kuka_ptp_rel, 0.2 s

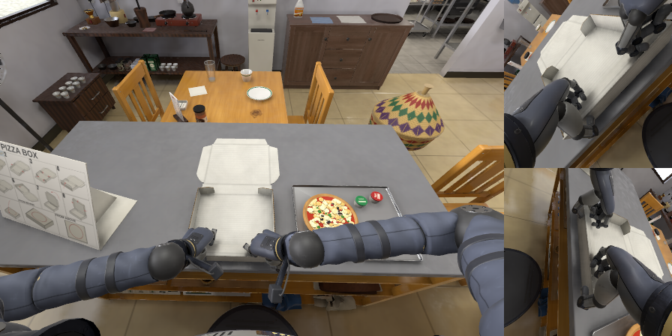R joints 56 37 -104 126 25 -57 45, 300 -25 46, -5 -9 -99, 50 86 -11, 26, tips 16 17 107, 17 73 104, 6 43 74, -10 40 66, -22 39 60. L joints 19 53 -71 131 4 -69 65, 324 147 24, -8 2 -100, -96 25 8, 21, tips 17 -22 106, 17 -71 106, 6 -44 73, -10 -40 65, -22 -39 59. Torso joints 833. Base. Camera 124 2 680, 64 2 -77, 4 -100 0

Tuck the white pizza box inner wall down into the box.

R: PTP_REL {A1 0.03, A2 -0.06, A3 0.01, A4 -0.05, A5 0.07, A6 -0.02, A7 -0.01}
R: GRIP(32.0)
R: SET_index({index_x -0.2, index_y 2.2, index_z 0.9})
L: PTP_REL {A1 -0.19, A2 0.07, A3 -0.05, A4 -0.07, A5 -0.21, A6 0.19, A7 0.09}
L: GRIP(5.3)
L: SET_thumb({thumb_x 0.8, thumb_y -3.9, thumb_z -0.6})
L: SET_index({index_x 0.1, index_y 3.3, index_z -1.2})
L: SET_middle({middle_x 0.0, middle_y 0.0, middle_z -1.1})
L: SET_ring({ring_x 0.1, ring_y 0.0, ring_z -1.0})
L: SET_little({little_x 0.7, little_y 0.0, little_z -1.1})
